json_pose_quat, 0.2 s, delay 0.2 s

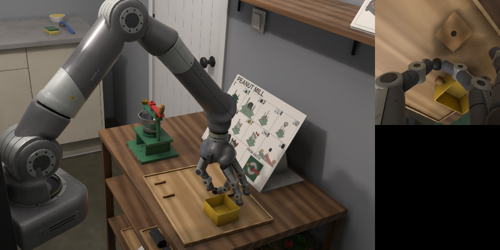R 582 -161 54, 1 -2 -100, 27 -96 2, 12, tips 0 -20 175, 30 95 176, 0 16 178, -30 95 176. Camera -350 -863 855, 67 60 -45, 68 -73 4
{"arm": {"position": [0.582, -0.161, 0.054], "rotation": [0.009, 0.991, 0.134, 0.004], "gripper": 0.012, "thumb": [0.000, -0.020, 0.175], "index": [0.030, 0.095, 0.176], "middle": [0.000, 0.016, 0.178], "ring": [-0.030, 0.095, 0.176]}}

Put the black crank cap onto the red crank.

{"arm": {"position": [0.586, -0.141, 0.118], "rotation": [0.009, 0.988, 0.151, 0.005], "gripper": 0.000, "thumb": [0.000, -0.002, 0.169], "index": [0.030, 0.094, 0.176], "middle": [0.000, -0.011, 0.164], "ring": [-0.030, 0.094, 0.176]}}
